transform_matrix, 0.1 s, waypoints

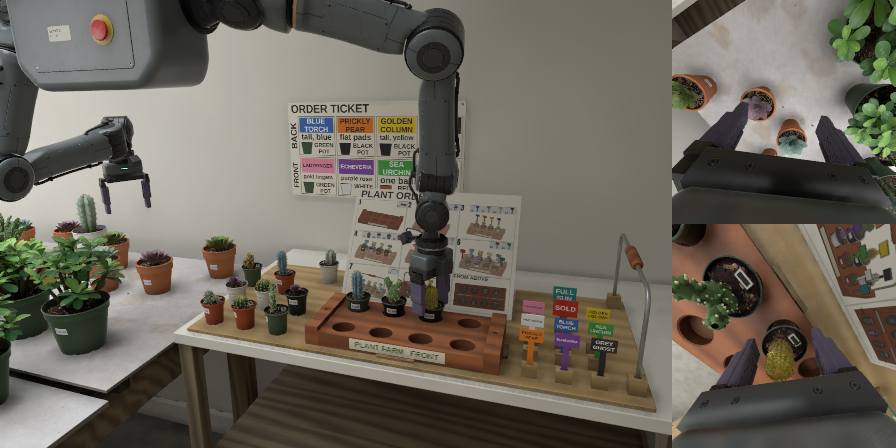R 269 -531 75, 0 0 -100, 89 -45 0, 73. L 291 313 242, 0 0 -100, -82 58 0, 94. Base. Camera -794 -740 567, 89 36 -27, 37 -93 -3
right matrix: 0.451 0.893 0.002 0.269 0.893 -0.451 -0.001 -0.531 0.000 0.002 -1.000 0.075; gripper: 0.073
left matrix: -0.577 -0.817 0.001 0.291 -0.817 0.577 -0.003 0.313 0.002 -0.002 -1.000 0.242; gripper: 0.094
base: 0.000 0.000 0.000

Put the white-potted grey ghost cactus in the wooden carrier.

right matrix: 0.459 0.889 0.002 0.270 0.889 -0.459 -0.001 -0.528 0.000 0.002 -1.000 0.120
left matrix: -0.577 -0.817 0.001 0.291 -0.817 0.577 -0.003 0.313 0.002 -0.003 -1.000 0.242
